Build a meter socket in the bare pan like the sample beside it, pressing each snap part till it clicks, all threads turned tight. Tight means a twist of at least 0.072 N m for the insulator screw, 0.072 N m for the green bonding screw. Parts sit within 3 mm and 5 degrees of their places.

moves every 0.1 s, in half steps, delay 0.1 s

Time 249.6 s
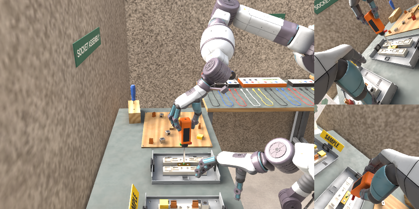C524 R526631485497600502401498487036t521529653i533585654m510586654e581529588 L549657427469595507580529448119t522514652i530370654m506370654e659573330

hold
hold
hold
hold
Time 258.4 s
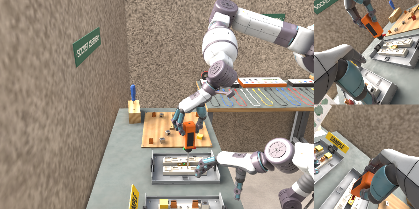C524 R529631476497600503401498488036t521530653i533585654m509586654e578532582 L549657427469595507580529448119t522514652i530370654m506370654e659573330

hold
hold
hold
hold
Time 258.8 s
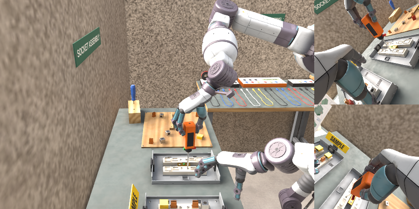C524 R529631476498600503401498488036t521529653i533585654m509586654e578532582 L549657427469595507580529448119t521514652i530370654m506370654e659573330

hold
Rt502526493m500487496
hold
hold
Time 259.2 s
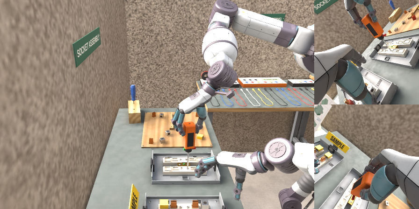C524 R529632476498600503401498488036t520529653i533585654m509587654e578532582 L549657427469595507580529448119t521514652i530370654m506370654e659573330

hold
Rt505525494i499489498
hold
hold
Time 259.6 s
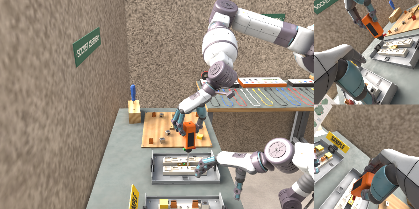C524 R529632476497600503401498487036t517529653i534584654m510588654e578532582 L549657427469595507580529448119t521514652i530370654m506370654e659573330

Rt509524494i498492498
Rt511523495i498494499m498487497
Rt514521496i499496499m498488497
Rt515520496
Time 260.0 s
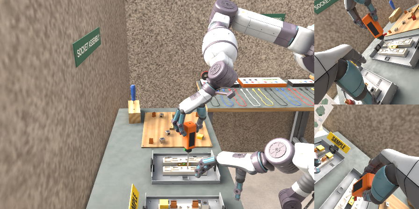C524 R529632476497600503401498486036t512529652i533582654m511588654e578532583 L549657427469595507580529448119t521514652i530370654m506370654e659573330

Rt516519496i499497499
Rm498488497
Rt516519497
Rt517520496i499496499m497487496
Rt517522495i499495498m497486496
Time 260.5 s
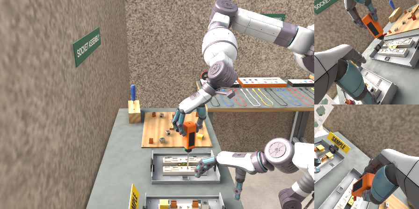C524 R529632476497600503401498485036t514529652i533582654m510588654e579532583 L549657427469595507580529448119t521514652i530370654m506370654e659573330

hold
Rt518524495i499494499
R500508502500498498500t519527494i499493499m498485496
R500506502500484500500t520528493m498484495e504498511
R500504502500474500500t519527493
R500502502500468498500t518526494m498485496
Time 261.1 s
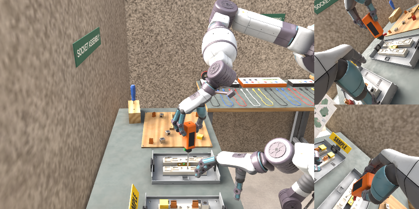C524 R529632476497600503402498479036t516529653i533583654m510588654e579532584 L549657427470595507580529448119t522514652i530370654m506370654e659573330

R498500500500468498500t515524494m498486496
R498498500500466498500t512523494m498488496e509500527
R500496500500466500500t508522495m499490497
R500494500500466500500t505522495
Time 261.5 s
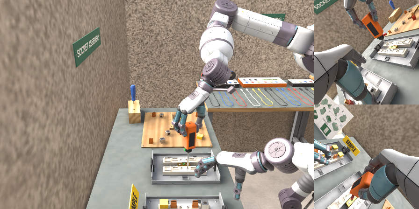C524 R529631477497600503410498456036t526528653i533585655m509585654e581532590 L549657427470595507580529448119t522514652i530370654m506370654e659573330

R500490500498472500500t502521495m500493497e509492517
R500486500t499520495e508488511
R502482500498502500500t498519495i499490497
R502482500500518498500m500493498
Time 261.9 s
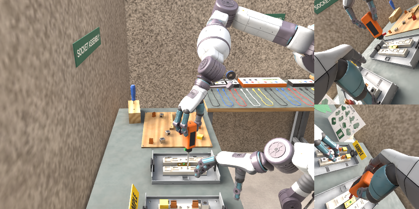C524 R529630477496600501420498440036t528529653i533586655m509584654e583530593 L549656427469595507580529448119t521514652i530370654m506370654e659572330

R498482498500528500500t498520495
R491486497502534500500t498522494i499489497m500491497
R483492497502538502500t498524494i499487497m499490496e491488463
R475494498502538502500e491488459
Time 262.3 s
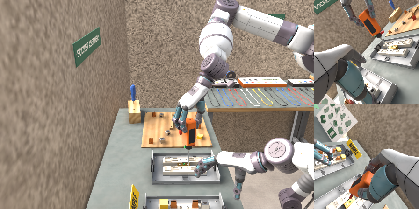C524 R528627477497600502410498457036t526529653i533586654m509585654e582529589 L549657427470595507580529448119t521514652i530370654m506370654e659573330

R473498499500538502500m499489496e489498461
R478502500500538500500e489500463
R486504501500530500500t499524493
R494508501502518500500
